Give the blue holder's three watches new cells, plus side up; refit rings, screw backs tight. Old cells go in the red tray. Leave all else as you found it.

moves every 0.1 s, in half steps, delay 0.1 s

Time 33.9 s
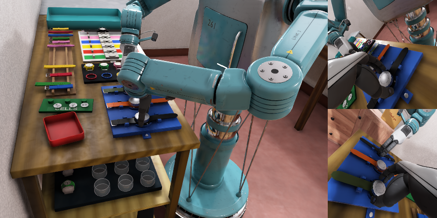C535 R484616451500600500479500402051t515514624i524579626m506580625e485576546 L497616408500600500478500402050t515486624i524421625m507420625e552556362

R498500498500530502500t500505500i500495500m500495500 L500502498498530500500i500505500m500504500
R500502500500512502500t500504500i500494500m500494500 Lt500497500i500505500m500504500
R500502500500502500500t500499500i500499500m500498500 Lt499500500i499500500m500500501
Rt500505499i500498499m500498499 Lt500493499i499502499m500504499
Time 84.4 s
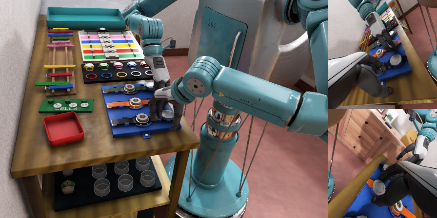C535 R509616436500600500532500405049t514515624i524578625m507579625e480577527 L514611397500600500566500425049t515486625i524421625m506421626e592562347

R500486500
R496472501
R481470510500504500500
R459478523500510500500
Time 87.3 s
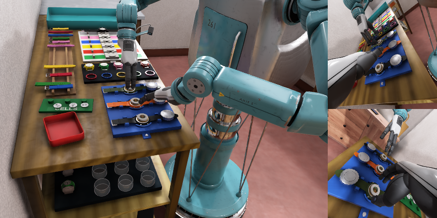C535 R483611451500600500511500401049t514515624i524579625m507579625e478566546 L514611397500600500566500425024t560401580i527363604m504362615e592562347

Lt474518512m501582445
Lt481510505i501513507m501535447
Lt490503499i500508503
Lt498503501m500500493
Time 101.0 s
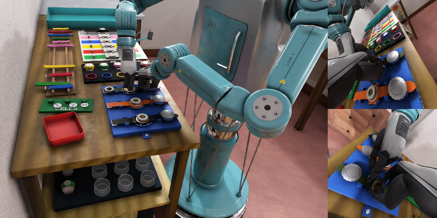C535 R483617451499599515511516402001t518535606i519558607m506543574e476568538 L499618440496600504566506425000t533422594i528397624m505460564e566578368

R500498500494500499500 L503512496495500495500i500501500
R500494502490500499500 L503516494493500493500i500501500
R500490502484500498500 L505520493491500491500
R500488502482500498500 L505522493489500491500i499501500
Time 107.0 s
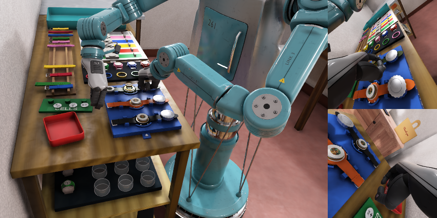C535 R459615412482598494539502408001t517535606i518559608m506543574e473566504 L500618439498600503566503425000t533422594i529390621m505460564e565578368

R453500431493484509500
R466510453495490507500
R481518475497494504500
R491516493498498502500
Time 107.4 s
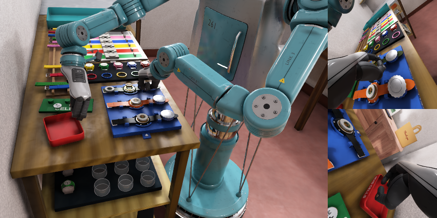C535 R450615397477596487549500413001t517535606i518559608m506543574e477561486 L500618439498600503566503425000t533422594i529390621m505460564e565578368

hold
hold
hold
hold
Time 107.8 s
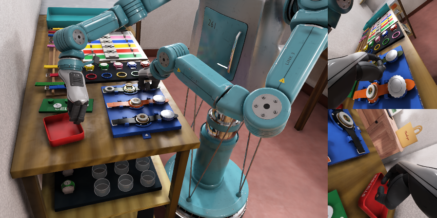C535 R449617396476596486550500413001t517535606i518559608m506543574e479561484 L500618439498600503566503425000t533422594i529390621m505460564e565578368

hold
R498502500
hold
R498502500
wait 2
R505492507500502500500
R512484518500504498500t500497500i500503499
R521486541503508494500t500491501i499509500
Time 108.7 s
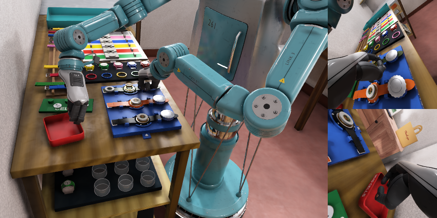C535 R450616397476596486549500413001t517535606i518559608m506543574e478562486 L500618439498600503566503425000t533422594i529390621m505460564e565578368

R532494561503512492500t500490502i499509500e475516583
R540502578503516490500
R545502585504516486500t500497500
R549502587504518486500t500499499
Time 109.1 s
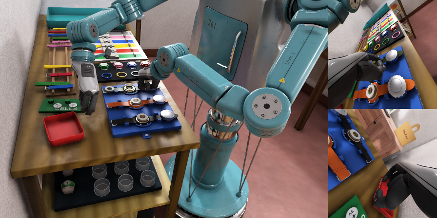C535 R456614408479597490542499409015t517526608i517568608m506543574e474565502 L500618439498600503566503425000t533422594i529390621m505460564e565578368

R547500587504518486500
R547502589504518486500
R547502589506518487500
R547502587506518487500
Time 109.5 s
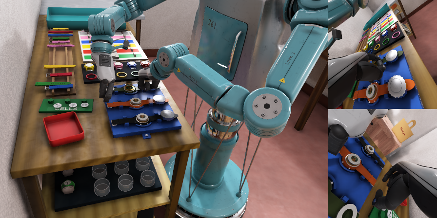C535 R467614427487599494530498404016t517525607i517568608m506543574e474568523 L500618439498600503566503425000t533422594i529390621m505460564e565578368

R547500585504516486500
R544502580504516486500
R539502574504516488500 Li499509504
R529502556503512492500
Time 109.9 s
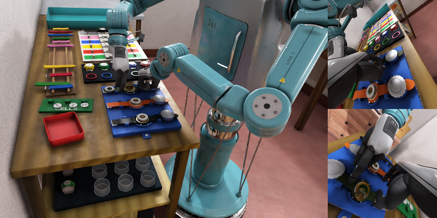C535 R477614445495600498517499401016t517525607i517568608m506543574e477568541 L500618439498600503566503425000t533422594i529390621m505460564e565578368

R519502539503506494500
R510500517 Li499508503
Li499507502
R498502500
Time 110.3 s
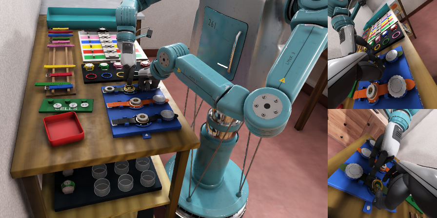C535 R482615454499600500511500401016t517525607i517568608m506543574e480566549 L500618439498600503566503425000t533422594i529391622m505460564e565578368

hold
hold
R500506500 Li499507502
R500514500
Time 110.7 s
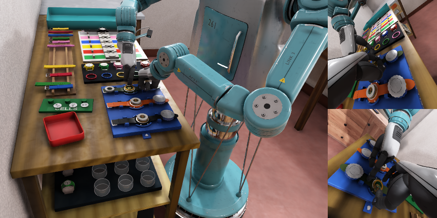C535 R482615454500600500511500401016t517525607i517568608m506543574e480566549 L500618439498600503566503425000t533422594i529390622m505460564e565578368

R500522500
R498524500500502500500 Li498508502
R498518500 Li498509502
R500512500
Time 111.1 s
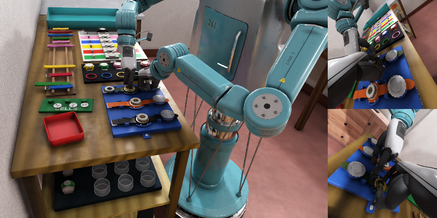C535 R482619454500600500511500401016t517525607i517568608m506543574e481568549 L500618439498600503566503425000t533422594i529390621m505460564e565578368

R500506500
Li499510503
Ri500501500 Li499509503
Rt500505500i500495500
hold
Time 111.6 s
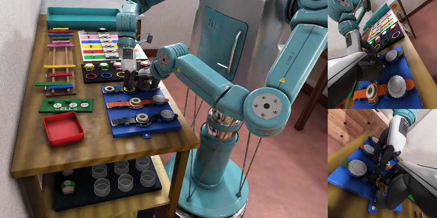C535 R483620454500600500510500401016t517525607i517568608m506543574e481568549 L500618439498600503566503425000t533422594i529390621m505460564e565578368

Li498511504
Rt500503500i501495500
Rt500498499i500499499
Rt500500498i501497498m500500498 Li499510503
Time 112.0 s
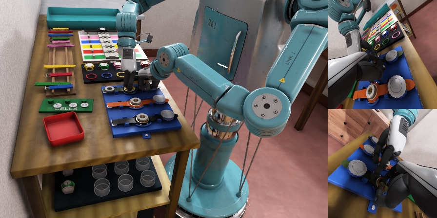C535 R483620454500600500510500401009t517529607i518563608m506543574e481568549 L500618439498600503566503425000t533422594i529390621m505460564e565578368

Rt500502498i500496498m500500497
Ri500497499m500500497
Rt500503499i500497499m500500497
Rt500501499i500498500m500500497
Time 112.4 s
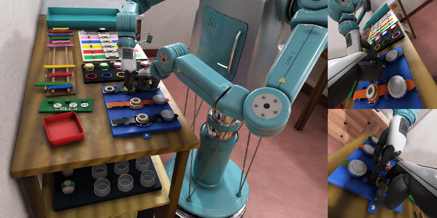C535 R483620454500600500510500401009t517529606i518562607m507543572e481568549 L499618439498600503566503425000t533422594i529391621m505460564e565578368

R498494500m500500497 Li499509503
R498478500
R492470487500498500500
R482478467499494504500e480494467
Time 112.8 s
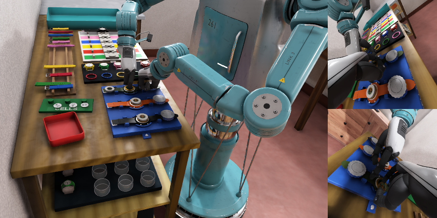C535 R482618454500600500511500401009t517529606i518563608m507543568e481567549 L499618439498600503566503425000t533422594i529390621m505460564e565578368

R467488443497488508500
R454496421497482510500
R447498408496480512500
R446500404496480514500t501502499m500501499
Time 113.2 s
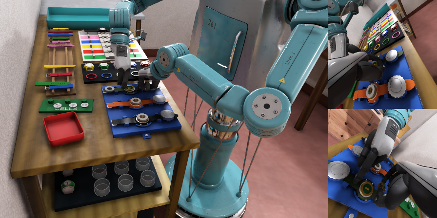C535 R476614443495600498519499402009t517529606i518563608m507543568e476568539 L500618439498600503566503425000t533422594i529390621m505460564e565578368

R444502404494482513500i501496499m500501498
R444502402494482513500t501503499i501496498
R444500402494480513500t500503498i501495498m500500497
R444500404496480514500t500504498
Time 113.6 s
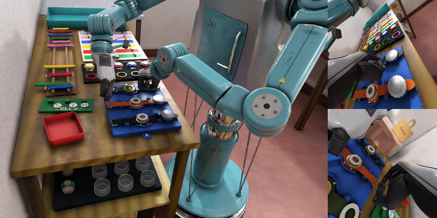C535 R463614420486599494534499406009t518529607i518562608m507544566e473567512 L499618439498600503566503425000t533422594i529390621m505460564e565578368

R446502406496480514500m500501498
R447502410494482513500
R457506426494486511500m500501499
R472516454497492508500
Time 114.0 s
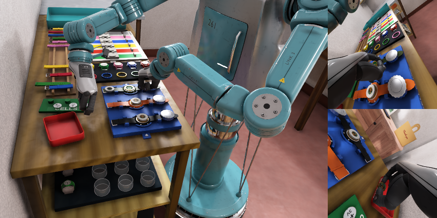C535 R453614403479597489546500411009t518529607i518562607m507545564e475563494 L499618439498600503566503425000t533422594i529390621m505460564e565578368

R485518478499496506500
R493512493
Rt499502498i500497499
Rt499501498i500498499m500499501 Li498509504
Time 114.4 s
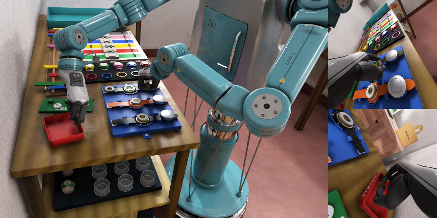C535 R449617396476596487550501413009t518530607i518562607m507545563e478561484 L499618439498600503566503425000t533422594i529390621m505460564e565578368

Rm500499503
R498504500i500498500 L503520496i498509503
R496510497t500501499m500499503 L500512498i498508503
R497516496498498498500 L500502498
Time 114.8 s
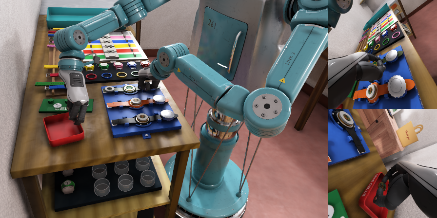C535 R449617396476596487550501413009t517529606i518563608m507544565e478561484 L500618439498600503566503425000t533422594i529391622m505460564e565578368

R495524495 L500490498
R492528497 L500480498i499506501
R497522496 L501472492
R496514497i500498499 L507468481i501498499
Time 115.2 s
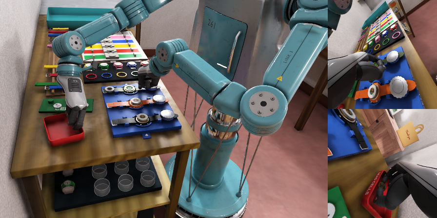C535 R448622396477596486550500414009t517529607i518563608m507544567e481561480 L500615439501600499566499425000t533422594i527398624m505460564e563576368

Rt500500499i500499500 L516478458i502493497
R500500500t500499500i500501500 L520490436i501493498
R504486503t500498500 L524498424i501495498
R505474507500502500500t500499500 L526498427
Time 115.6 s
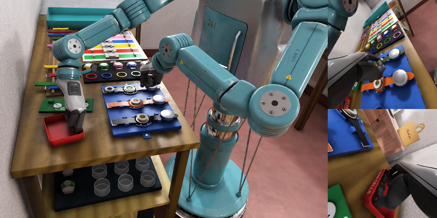C535 R448623395477596486550499414010t517529606i518563608m507544567e482561479 L502611431501600499566498425000t533422594i528392622m505460564e567573362

R498474514500506498500t500499500i500502500 L519498444
R491482519503512494500t500498500i500504500m500500503 L513500463
R478492531503520490500m500500505 L507500481
R467496540504528486500m500500505
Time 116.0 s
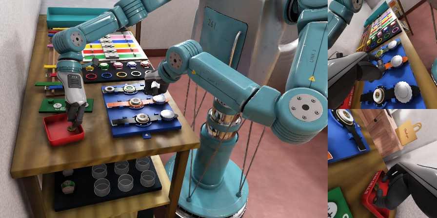C535 R447618398478597488546499411013t517527606i518566608m507543568e479562485 L506611419501600499566498425000t533422594i529390621m505460564e576570356

R460502545504532482500m500500504
R458502545504532482500e482496530
R458502547504532484500e482494532 L500502500
R458502547504532484500
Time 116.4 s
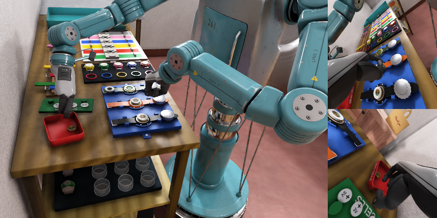C535 R440618407487599494526498404015t518526606i518568608m507543573e475562492 L507611418501600499566498425000t533422594i529390621m505460564e576569355

R462502545504530484500
R464504542504528486500
R472502531503522490500
R481502522501516492500
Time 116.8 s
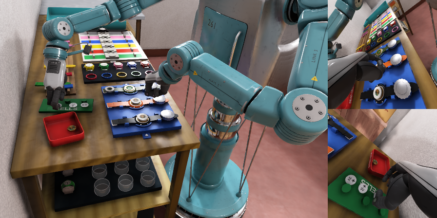C535 R432618417497600499504499400015t518526606i518568608m507543574e473561497 L507611418501600499566498425000t533422594i529390621m505460564e576569355

hold
R497500504
hold
hold
hold
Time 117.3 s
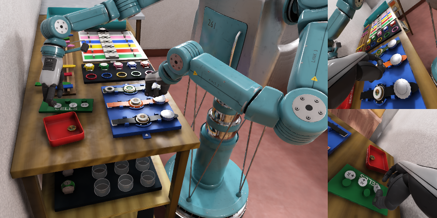C535 R430619420500600499497499400015t518526606i518568608m507543574e472561499 L507611418501600499566498425000t533422594i529390621m505460564e576569355

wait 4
R502506498502500500500
R504514499
R504522499
R502526500
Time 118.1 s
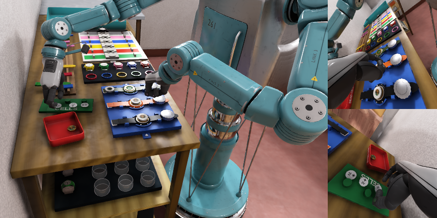C535 R431621419500600500497500400015t518526606i518568608m507543574e473562498 L507611418501600499566498425000t533422594i529390621m505460564e576569355

R500520500
R500512500
R500506500
hold
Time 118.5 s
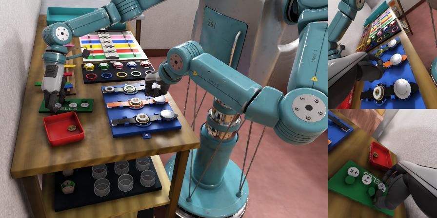C535 R431624419500600500497500400015t518526606i518568608m507543574e474563497 L507611418501600499566498425000t533422594i529390621m505460564e576569355

hold
Rt500503500i500497500
Rt500505500i500494500
hold
Rt500503500i500495500
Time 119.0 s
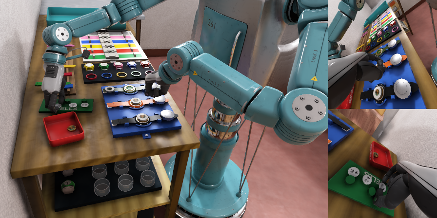C535 R431624419500600500497500400010t518529607i518564608m507543574e474563496 L507611418501600499566498425000t533422594i529390621m505460564e576569355

Rt500499499i501498499
Rt500501498i501496497m500500498
Rt500503498i501496497m500500497
Rm500500497
R500498500t500504498i500495498m500500497
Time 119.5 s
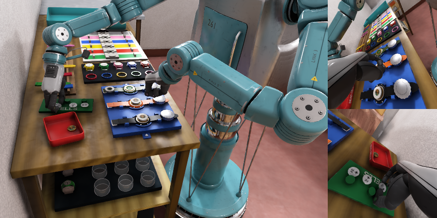C535 R431624419500600500497500400010t518528607i518563608m507543571e474563497 L507611418501600499566498425000t533422594i529390621m505460564e576569355

R500486500m500500497
R500472500m500500497
R500462500
R502460500i501494498m500500497
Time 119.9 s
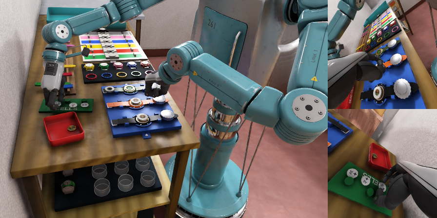C535 R431621419500600500497500400010t518529607i518564608m507544568e473562498 L507611418501600499566498425000t533422594i529390621m505460564e576569355

R515466508
R534478521500498500500m500500497
R558492536500496500500e490512575
R575498546500494498500
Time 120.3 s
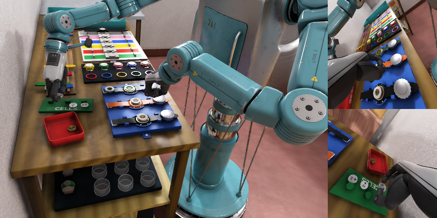C535 R434614421500600500498500400010t518529607i518564609m507544565e471562505 L507611418501600499566498425000t533422594i529390621m505460564e576569355

R586502552500492498500i501494497m500501498
R590502554500492498500
R592502554500492498500
R590502554500492498500
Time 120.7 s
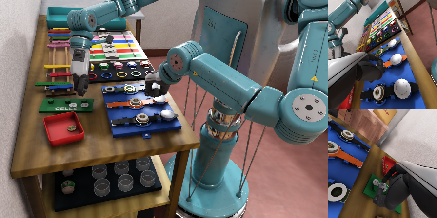C535 R453614433500600500503500400010t518529607i518564609m507544563e472565527 L507611418501600499566498425000t533422594i529390621m505460564e576569355

R590504552500492498500
R590502552500494498500
R584502549500494500500
R577502546500494500500
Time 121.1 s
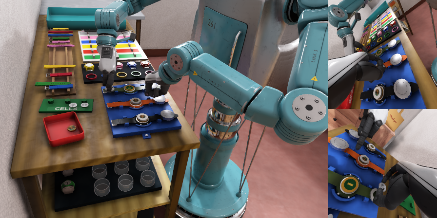C535 R470615442500600500507500400010t518529607i518564609m507545562e475566537 L507611418501600499566498425000t533422594i529390621m505460564e576569355

R558502536502494498500
R539500523
R519500511
hold
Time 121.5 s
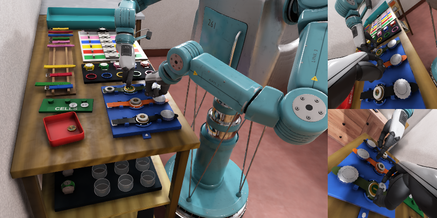C535 R483615450500600501511501401010t518529607i518564609m507545562e478566545 L507611418501600499566498425000t533422594i529390621m505460564e576569355

hold
hold
hold
R500506500498498500500
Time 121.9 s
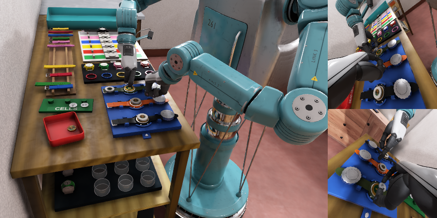C535 R483615450500600501511501401010t518529607i518564609m507545562e478566545 L507611418501600499566498425000t533422594i529390621m505460564e576569355

R500512500
R500516502
R500516500
R500514500500500502500
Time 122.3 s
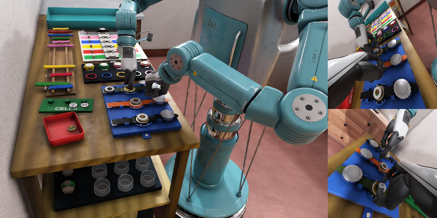C535 R483617450500600500512500401010t518529607i518564609m507545562e478567546 L507611418501600499566498425000t533422594i529390621m505460564e576569355

R500510500t499502499i501495498
R500506500t500501499i500498499
Rt500499500i500501500
Rt500498500i500502500
